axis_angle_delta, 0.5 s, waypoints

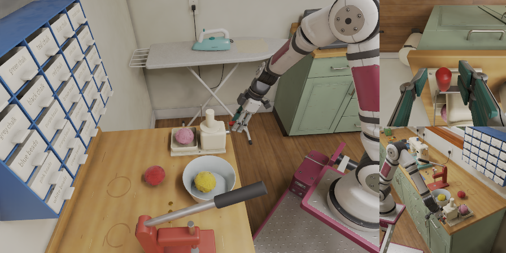R 247 -479 77, 27 -28 -92, 71 70 0, 50. Camera 856 -101 724, -49 -54 -68, -69 72 -7

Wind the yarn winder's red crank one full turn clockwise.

position: 0.0 0.0 0.0; rotation: -0.31 -0.08 0.95 0.5; gripper: 1.2
